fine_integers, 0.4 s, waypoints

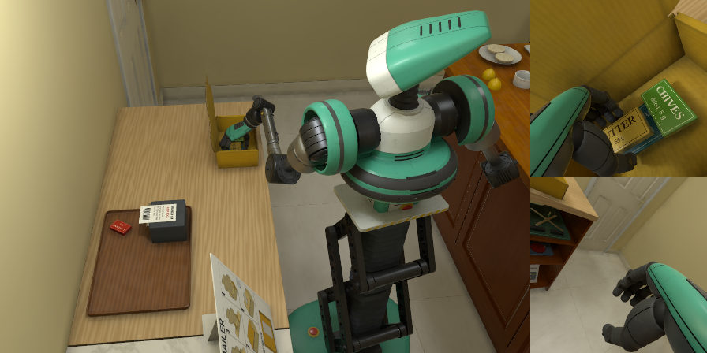R 411 -319 1023, 22 13 -97, 84 48 26, 42, tips 15 19 124, 21 75 126, 4 75 126, -13 75 122, -27 77 110. L 551 310 909, -1 1 -100, -24 -97 -1, 54, tips 14 -12 125, 21 -81 125, 4 -81 125, -12 -81 122, -27 -82 109. Base. Camera -939 700 2126, 71 -24 -66, -32 -95 0
41071,-31896,102263,14995,25873,3370,4150,1471,1873,12417,2126,7521,12552,418,7525,12556,-1254,7533,12178,-2746,7732,10953,55118,30979,90911,-31122,3784,122,5368,1436,-1222,12451,2132,-8082,12533,382,-8098,12540,-1221,-8082,12159,-2735,-8187,10949,0,0,0

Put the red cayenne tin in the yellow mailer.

41135,-31880,102260,14994,25873,3369,4137,1459,1802,12423,2120,7463,12558,421,7530,12553,-1251,7538,12175,-2752,7747,10952,55118,30979,93411,-31121,3785,116,5673,1443,-1089,12445,2129,-8265,12527,386,-8185,12535,-1218,-8256,12154,-2729,-8417,10922,3,-2,4
